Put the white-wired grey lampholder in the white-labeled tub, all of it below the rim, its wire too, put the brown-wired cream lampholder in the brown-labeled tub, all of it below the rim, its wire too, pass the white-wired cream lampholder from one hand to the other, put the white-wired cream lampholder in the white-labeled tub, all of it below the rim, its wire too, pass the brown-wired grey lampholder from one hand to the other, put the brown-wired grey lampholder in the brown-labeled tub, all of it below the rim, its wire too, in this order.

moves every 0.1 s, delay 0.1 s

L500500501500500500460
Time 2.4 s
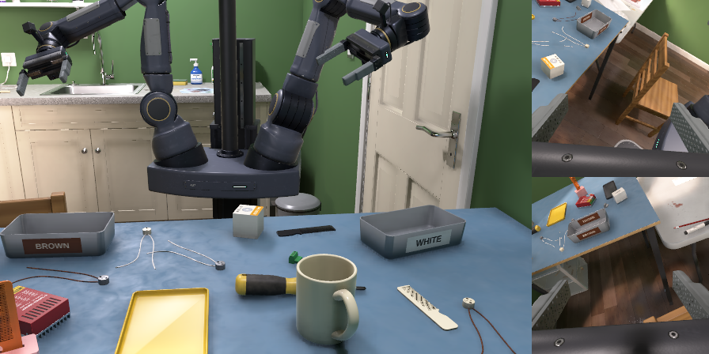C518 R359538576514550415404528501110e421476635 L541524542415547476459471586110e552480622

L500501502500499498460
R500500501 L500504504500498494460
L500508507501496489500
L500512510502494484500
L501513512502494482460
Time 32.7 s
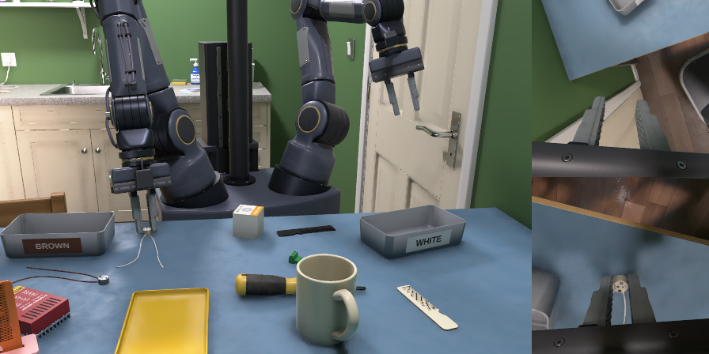C518 R445597479511597477590500544016e423479538 L584546526524594475409531528032e535486611

hold
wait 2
R500488498 L497499497499501501508
R500475497 L493499493498503501500
R501462495 L488498489496505502500
R502453494 L484498486495507503500
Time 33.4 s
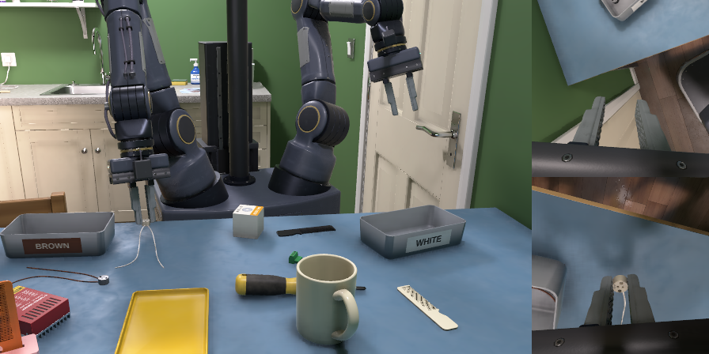C518 R445585477511597477590500544015e426479548 L580545523520593470410530532040e536487611

R504448493501501499500e511503534 L481497483495509503500
R507446493502502499500e509503525 L479497480494509503500
R513449493505504497500 L478497479494509504500
R520454494508507496500 L479497480494509504500
R526465495510510494500 L479497480493510504500
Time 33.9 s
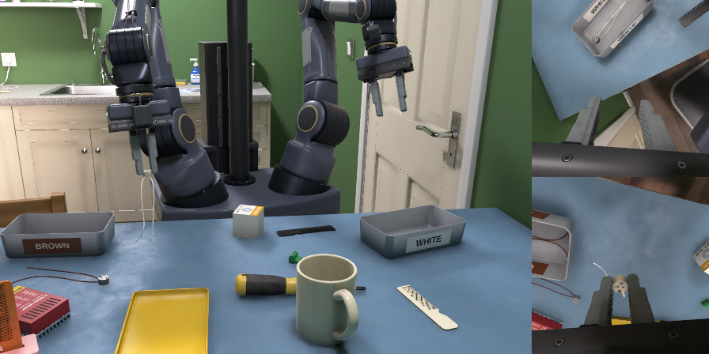C518 R451561475513597482592494538015e429480558 L570544513510591460414528542040e541486611

R530476497511512494500 L478497480493510504500
R532484498513513493500 L478497480494509504500
R532489498513513493500 L478496480494509504500
R532492498512513492500 L478496480494510504500
R532493499512512493500 L479496481494509504500
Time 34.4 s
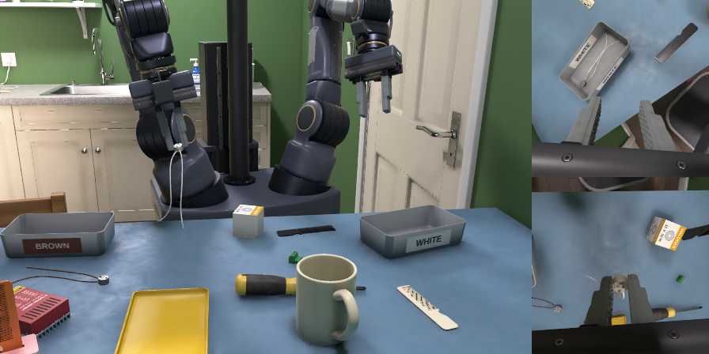C518 R469552473524597501596476510015e424479544 L557542501494585448421528555040e548486609

R532494499512512493500 L479497482493509503500
R533495498512512493500 L478496481493509503500
R532497498512513493500 L478496481493509504500
R532498498512513493500 L478496481494509504500
R532498498511512493500 L478496482494510504500
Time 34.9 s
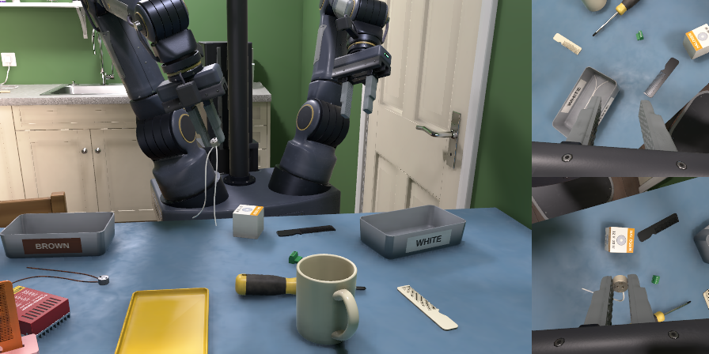C518 R485550472536592514593466484015e418481526 L547540492481579442428530563040e555484604

R533498498511512492500 L477496481493510504500
R532497499512513493500 L478496481493509504500
R532497498512513493500 L478496482494509504500
R533496498512513493500e498510473 L479498482494509503500
R532496497512513493500 L480500482495508503500
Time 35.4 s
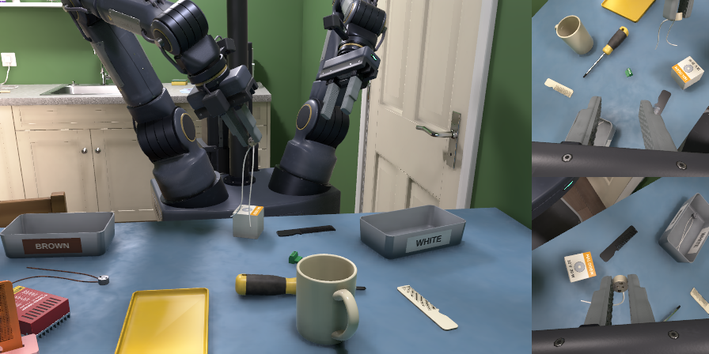C518 R504549470553581523579462453015e416486510 L534539481465570438439533572040e563482595

R532495498511513493500 L482503483496506503500
R532495498511512492500 L484507484497504502500
R531494498511512493500 L487510486498502501500
R528495498511511494500 L490512488
R522496499508509495500 L493509492
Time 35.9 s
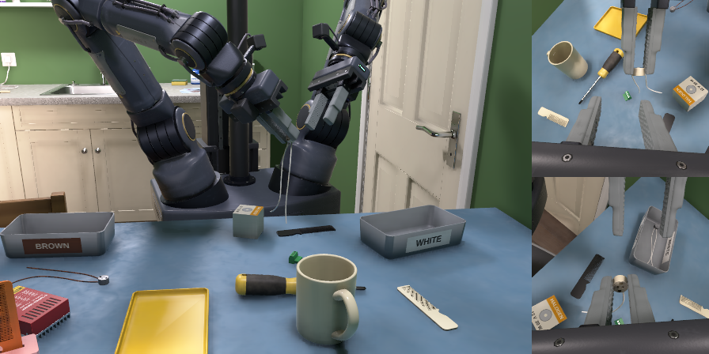C518 R520546469567569526563466430015e419490500 L527544473460567437441534574040e568481583

R515497499505506496500 L495506495
R507497500 L497503498
hold
L500500501
hold
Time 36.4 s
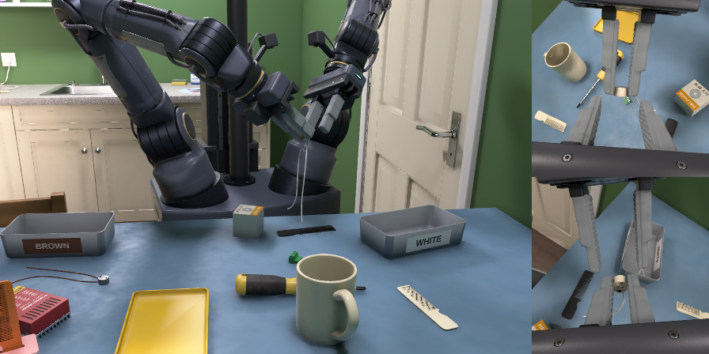C518 R523546468570567526559466427015e419491498 L526545471460567437441534574040e569481580

R500500501
hold
R500500502500501500500 L500499502
hold
R500499502
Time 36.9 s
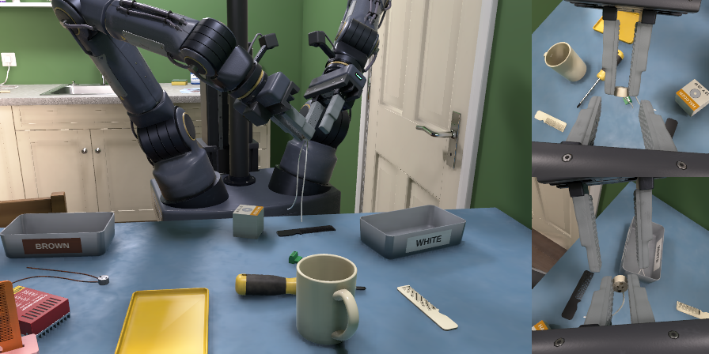C518 R523546468570567525558466426015e419491498 L526545472460567437441534573040e569481580

hold
hold
L498503498
L497506495
L496508494
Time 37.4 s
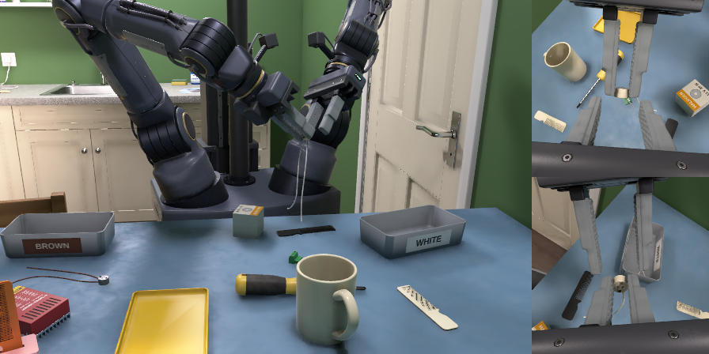C518 R523546468570567525558466426015e419490498 L525547470460567437441534574040e569481578

L496506494
L497504497
hold
hold
L500499502500501500460
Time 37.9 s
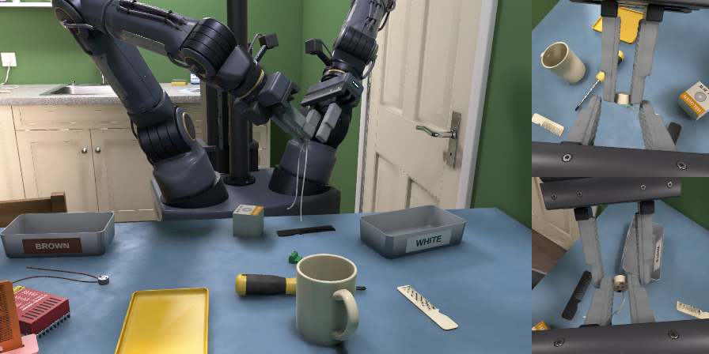C518 R523546469570567525558466426015e419490498 L525549468460567437441534573040e570481575

hold
hold
hold
hold
hold
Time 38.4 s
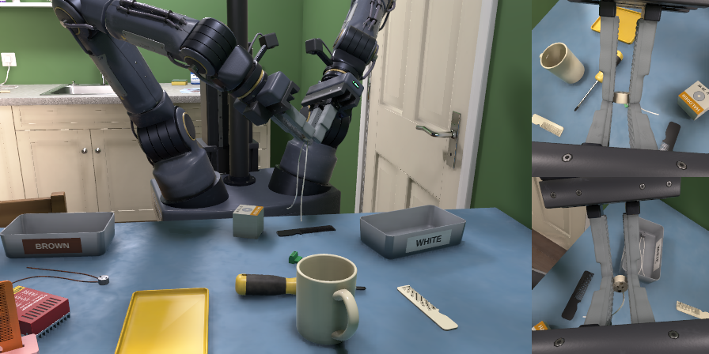C518 R523546468570566525559466426015e419490498 L524549469459567438442534574015e570481575

hold
hold
R499499502500499500521
hold
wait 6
R495496499 L502496504
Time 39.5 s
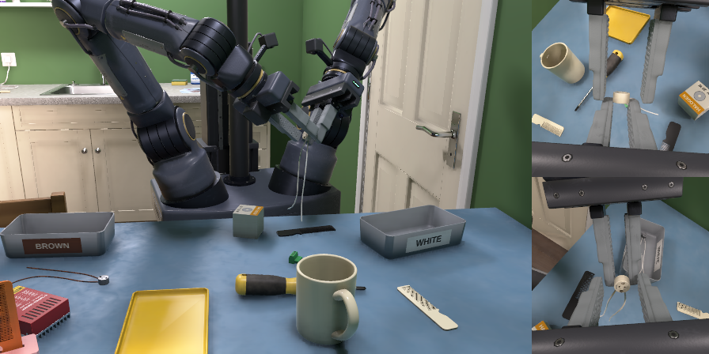C518 R523546469570567526559466427036e419491498 L525549469459567438442534574015e570481575

R487488496 L507489511
R476481492500502500496 L520487514502499497500
R465478488501504502500 L536491511507499492500
R459486484502508504500 L548496505510499488500
R461503483504513505500 L553500501511499486500
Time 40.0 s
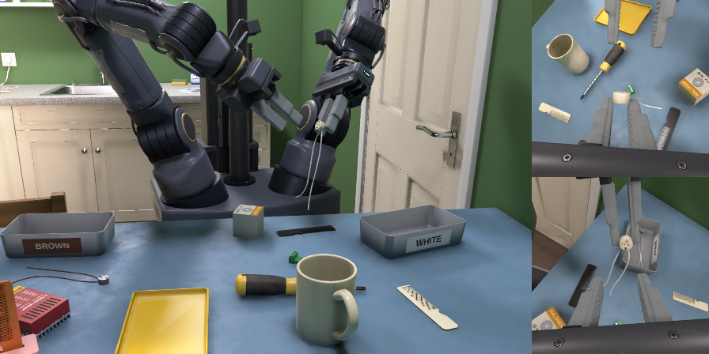C518 R509538463570568522555469422032e416487508 L539544473467575443445534576015e568481582

R465516485505516506500 L553502500512499486500
R466521486505517507500 L555502500512498485500
R468522486504517508500 L555503500512498485500
R468522486504518508500 L554502500512499485500
R468522486504518508500 L553501500511499485500
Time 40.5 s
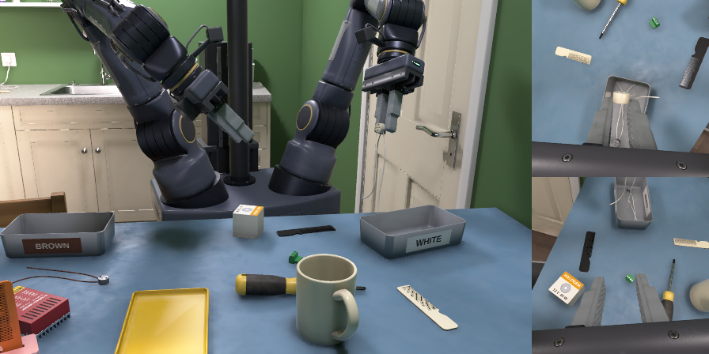C518 R491548455566575507531481407032e416484517 L567545472490591461452530582015e572481573

R468522487504517507500 L549501501510499486500
R467522487505517507500 L542501501509499488500
R467522487505517507500 L531500500507499491500
R468522487504517508500 L518500500504499495500
R467522487504517508500
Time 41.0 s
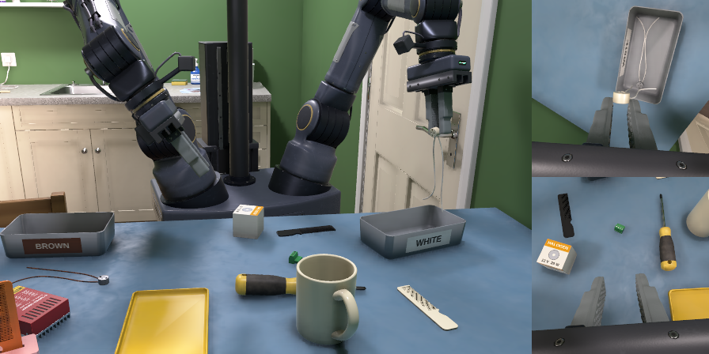C518 R474561447555583494501492400032e416484519 L586546472507596474455526585015e575482565

R467521488504517507500 L501499501500500499500
R467522488504517507500
R467522487504517507500e494504492
R467522487505517507500 L500500501
R467522487505517508500
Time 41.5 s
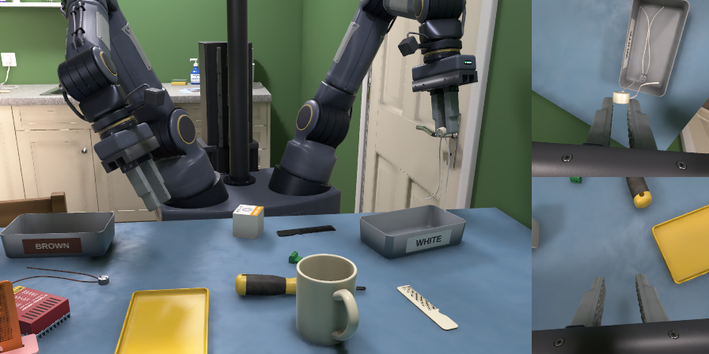C518 R458571441543589487474498403032e413485516 L587546472508596474456527585015e575482565

R467522488504517508500
R467521488504517507500
R468520489504517507500
R473517491503514506500
R481512494502510505500
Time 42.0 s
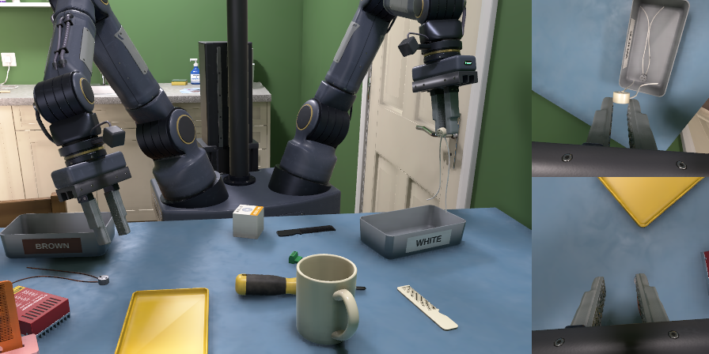C518 R439584433525595484444501417032e412488509 L587546472508596474456527585015e575482565

R489506497501506503500
R495502499
hold
hold
hold
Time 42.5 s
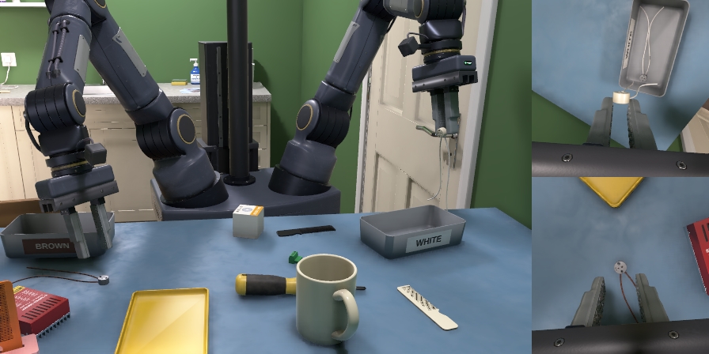C518 R436586432522596484439500420032e412489508 L587546472508596474456527585015e575482565

hold
hold
R501498501
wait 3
L500511500
L499525498
L495537495
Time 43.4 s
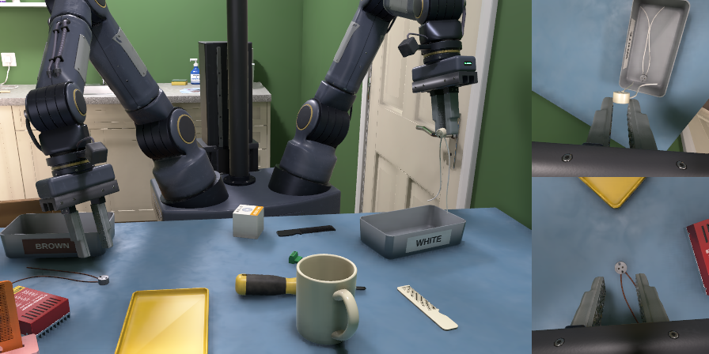C518 R436585432522596484440500420032e412489508 L587549472508596474456527585015e575483564

L488540492
L477538490
L467533488
L463531487
L463531487
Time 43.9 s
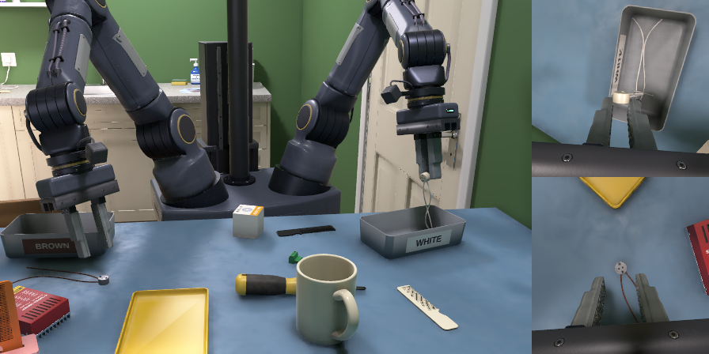C518 R436585432522596484440500420032e412489508 L575569466508596474456527586015e576485553

L469534489
L476538492
L487537496
L495533499
L500525501
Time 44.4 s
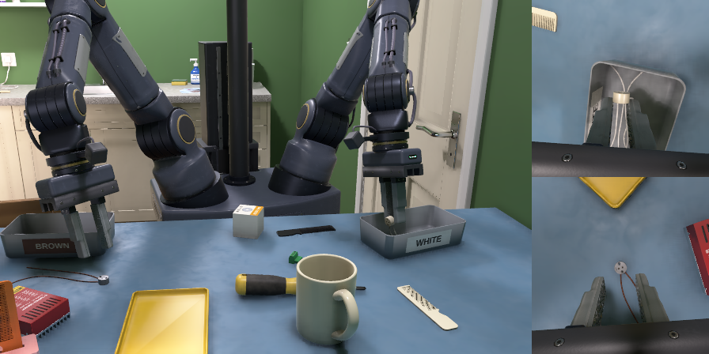C518 R436586432522596484440500420032e412489508 L563588461508596474456527586015e575489539

L501519502
L501509501
hold
hold
hold
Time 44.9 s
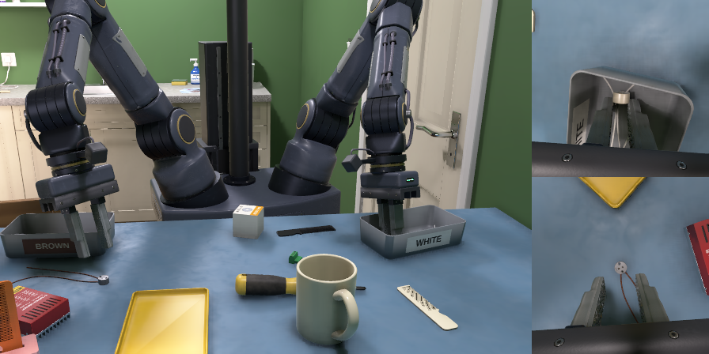C518 R436585432522596484440500420032e412489508 L563595461508596474456527585015e575490536

R502508500500500500496 L500499502500500500513
R504517499
R505520498 L500500501
R504518498
R503516498
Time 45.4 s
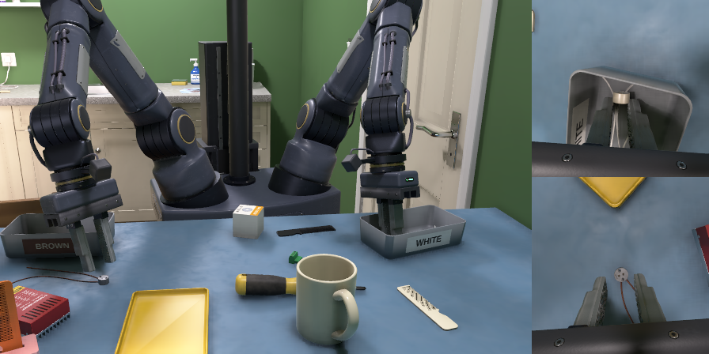C518 R438593431522596484440500420028e411491503 L563595461508596474456527585026e575490536

R503513499e496508490 L500498501
R502507500 L500491502
R501502501500500500472 L500482503
L499472505e502494517
L499465506e502493520
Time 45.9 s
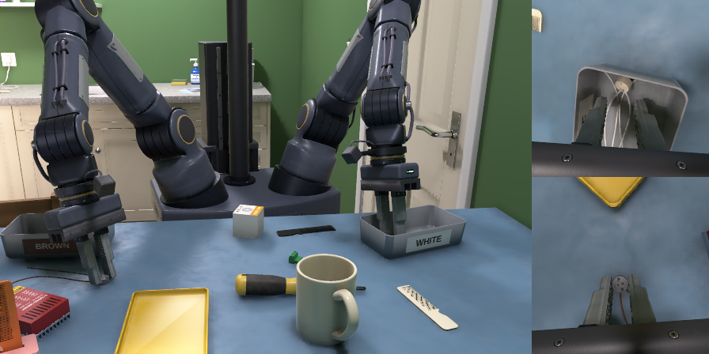C518 R439597431522596484440501420016e410493500 L563588462508596474456527585028e575488541

L499463505
L499466504
L499474503
R500499501 L500482502
L500491501
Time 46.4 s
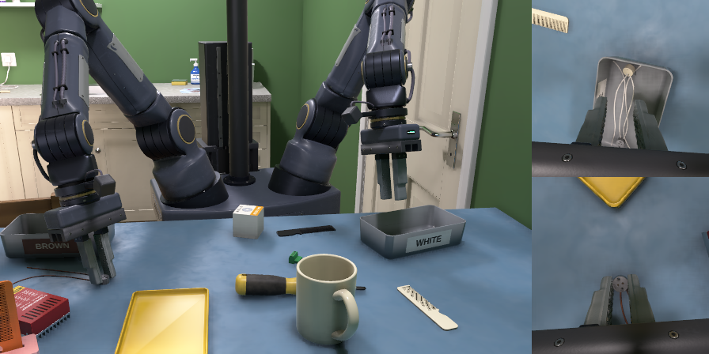C518 R439597431522596484440500420015e410493500 L562573464508596474455527585028e574485549

L500497501
hold
hold
R499488502 L490496499500502503512
R497475502 L477491497501505506500
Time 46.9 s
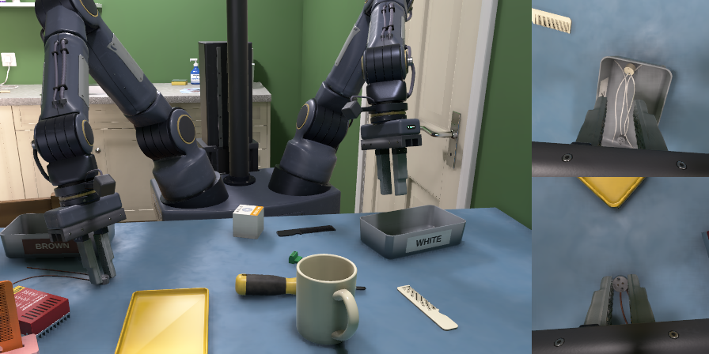C518 R439595431522596484440501420015e411493502 L561572463506596474456526586028e574485549

R495461502 L464486494501507509500
R494452503 L454483492501509512500
R495447504 L449481491501510514500
R496445505500499499500 L447479491501510515500
R501445506499497497500 L447479491502510515500
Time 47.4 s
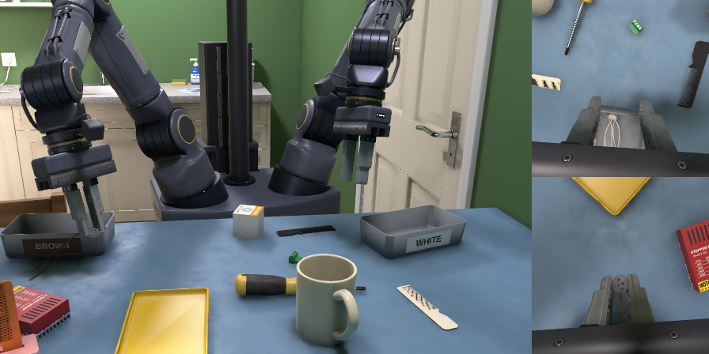C518 R436568432523596484440501420015e414486514 L534562459479595478467514593040e574486544

R507449508498494495500 L449480492502510514500e501509478
R515457511497490492500 L448480492501511514500e501511476
R521470513497487490500 L450480492501510514500
R525481514497486489500 L449479492501510514500
R526487515496486488500 L448478492501510514500
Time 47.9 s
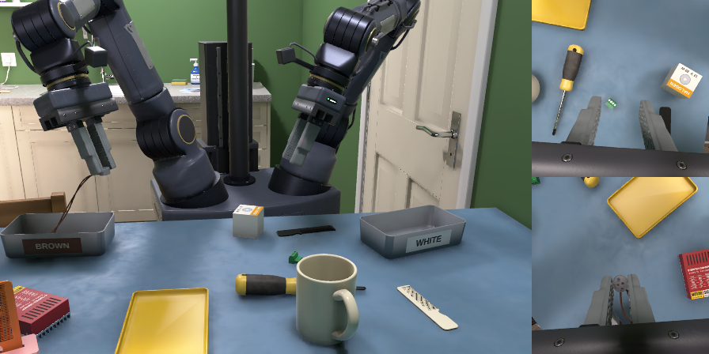C518 R446551438541590485458504409015e417482523 L507551454452587488483505598040e572492531

R525493515496486488500 L450479493501510514500
R526495515496486488500 L449479493501510515500
R526497515497486489500 L450481493501510514500e488519469
R526496516496486489500 L452485493501509512500e485519470
R525496516496486489500 L459496496501506509500e485516475
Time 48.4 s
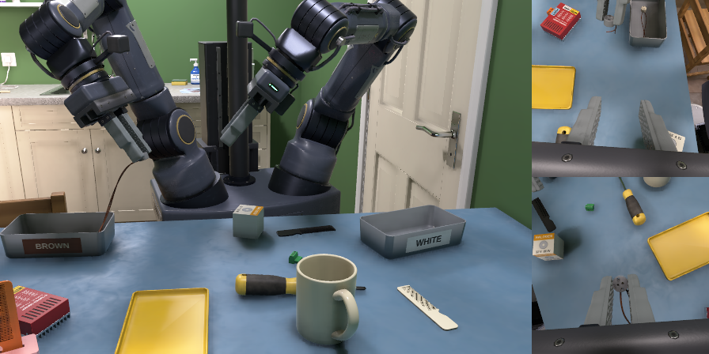C518 R459548446562578492484503401015e418482526 L480542449432573500500500600040e565500515

R522496514497487490500 L466506499500503506500
R517496511498490492500 L475512501
R512497508498493494500 L484513501
R506498505 L493508501
hold
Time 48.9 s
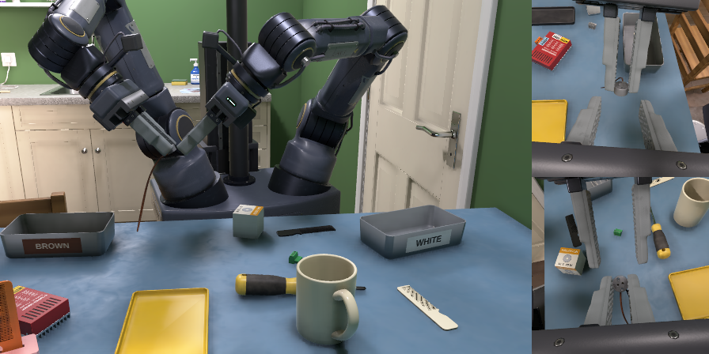C518 R466547449571571498498500400015e417482525 L470547449430571502502500600040e560504510

R501499502
R501499502500500500500
L501499502500501500500
R500499501
L500499501
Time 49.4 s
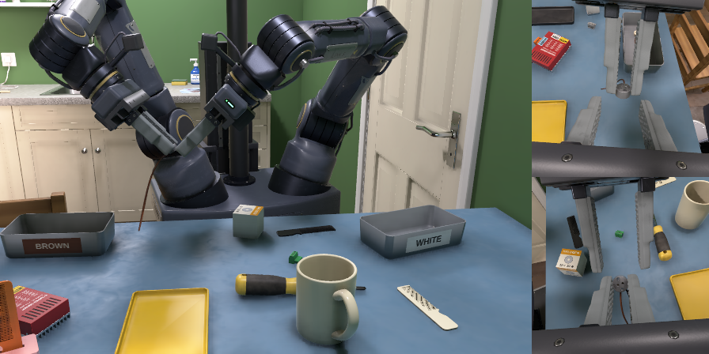C518 R466547449571571499498500400015e417482525 L470547449430571502503500600040e560504510

L497502501
L494506502
L492507503
L493505502
L496503502
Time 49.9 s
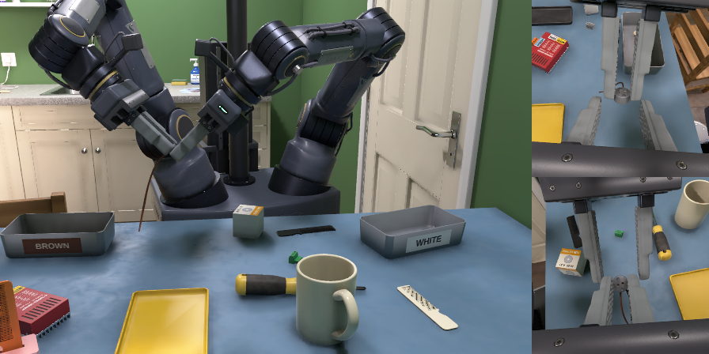C518 R466547449571571499498500400015e417482525 L467550449430571502503500600040e559504508

hold
hold
L501499501500500500460
hold
hold
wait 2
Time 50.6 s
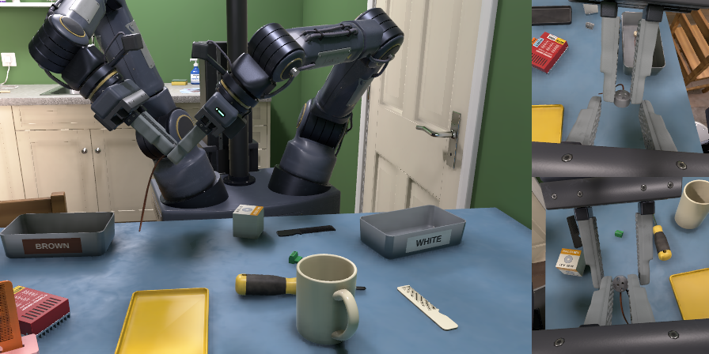C518 R466547449571571499498500400015e417482525 L467550449430571502503500600026e558505508

hold
hold
hold
hold
hold
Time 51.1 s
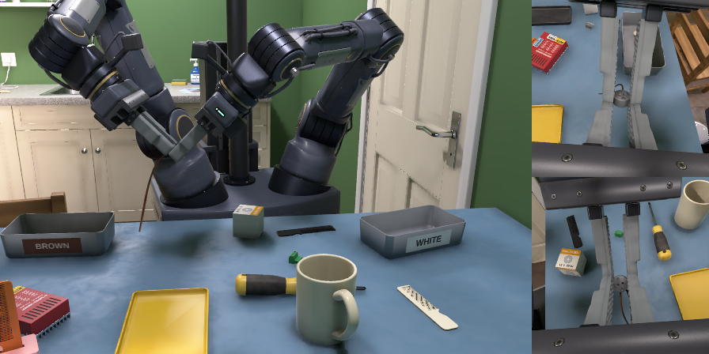C518 R466547449571571498497500400015e417482525 L467550449430571502503500600015e558505508

R501500502500500500521
hold
hold
hold
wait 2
R496494501
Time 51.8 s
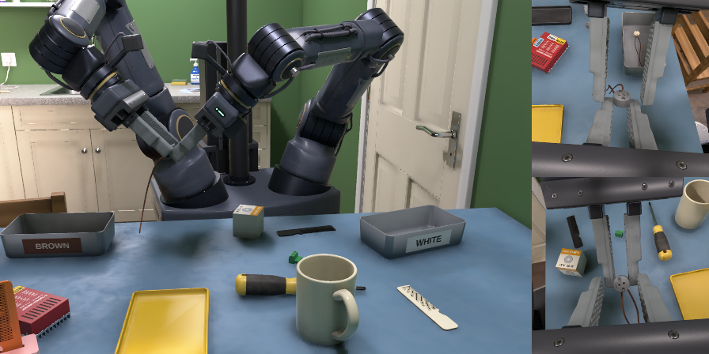C518 R466547450571571498498500400036e417482525 L467550449430571502503500600015e558505508

R488486501
R476478504500500501496
R464472509500500504500
R458477518499501509500 L504494502
R457490528498502514500 L510486503
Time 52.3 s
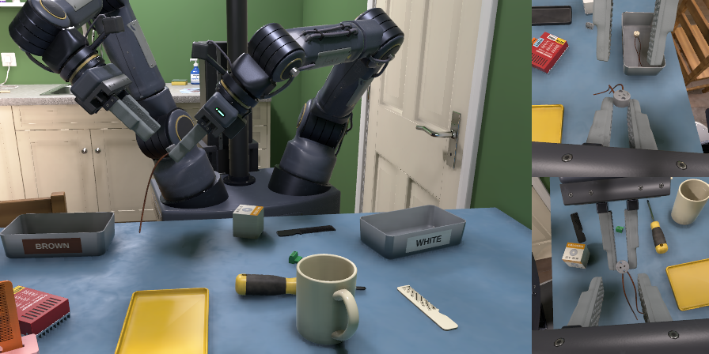C518 R453538452568574498497500400036e420480532 L467550449430571502503500600015e559504509

R459501535498502517500e523493533 L500485507499501498500
R458506539498502520500 L477491513498503494500
R459507539499502520500 L456499517498504492500
R459507538499502520500 L449503517497504492500
R459507537498502520500 L450503517497503492500
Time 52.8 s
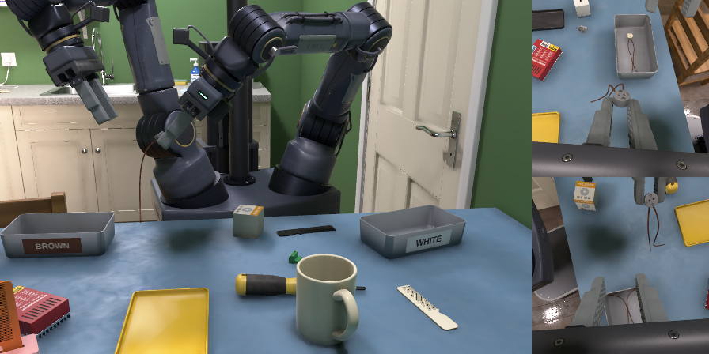C518 R429540472537592492493494400032e434477550 L453546455437578503508502600015e546502509

R459506538498502520500 L450503518497503492500
R460506539499502520500 L451503517497504492500
R459506539499502521500 L449503517497504492500e446512500
R459505538498502520500 L451502517497504492500e446516503
R458504539498502520500 L452502517497503492500
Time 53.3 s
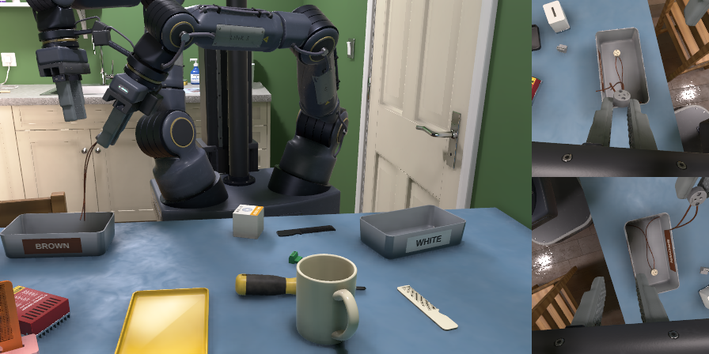C518 R409543489506599488492489401032e448480564 L429548463449586504515505599015e517506509

R460504538498502520500 L461502514497503494500
R462504536499502519500 L471502510498502496500
R468503531499502516500 L484500506499501498500
R476501523499502512500 L494500503
R486500514499501508500
